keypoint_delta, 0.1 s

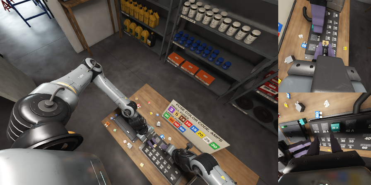R 161 777 28, -26 94 24, 65 35 -68, 37. L 86 781 64, 49 71 -51, -72 0 -69, 18. Base. Camera 894, 0 88 48, 100 0 0

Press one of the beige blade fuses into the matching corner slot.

R495500487490484513459480545 L500500499506501507493501495 B500500500
